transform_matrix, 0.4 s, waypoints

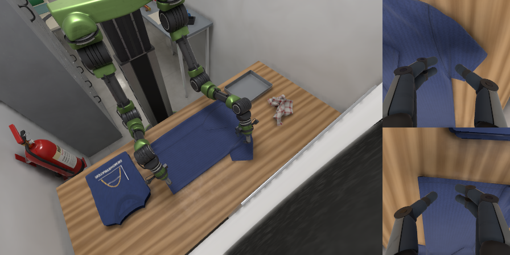R 609 -275 89, 0 0 -100, -99 -17 0, 34, tips 0 -26 145, 12 25 147, -12 25 147. L 687 225 91, -1 0 -100, 98 -21 -1, 34, tips 0 26 145, 12 -25 147, -12 -25 147. Base. Camera 960 -251 1049, -46 25 -85, 59 81 -8
right matrix: 0.171 -0.985 -0.003 0.609 -0.985 -0.171 -0.003 -0.275 0.002 0.004 -1.000 0.089; gripper: 0.034; thumb: 0.000 -0.026 0.145; index: 0.012 0.025 0.147; middle: -0.012 0.025 0.147
left matrix: 0.207 0.978 -0.008 0.687 0.978 -0.207 0.004 0.225 0.003 -0.009 -1.000 0.091; gripper: 0.034; thumb: 0.000 0.026 0.145; index: 0.012 -0.025 0.147; middle: -0.012 -0.025 0.147
base: 0.000 0.000 0.000

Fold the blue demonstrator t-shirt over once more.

right matrix: 0.179 -0.984 -0.002 0.672 -0.984 -0.179 -0.003 -0.267 0.002 0.003 -1.000 0.048; gripper: 0.033; index: 0.012 0.025 0.146
left matrix: 0.207 0.978 -0.001 0.777 0.978 -0.207 0.004 0.211 0.004 -0.002 -1.000 0.048; thumb: 0.000 0.026 0.146
